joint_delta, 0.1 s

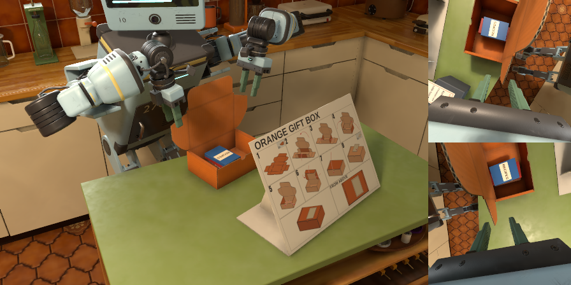R joints 134 46 -73 119 115 -98 -9, 394 -159 210, 0 17 -98, 100 -3 0, 41. L joints 145 50 -88 121 -60 85 -14, 391 153 207, 0 -27 -96, -100 -4 1, 40. Torso joints 384. Base. Camera 1282 -754 762, -66 55 -51, 65 76 -2

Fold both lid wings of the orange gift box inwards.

R471506495545479527508500 L472503496539476467505500 B500500500
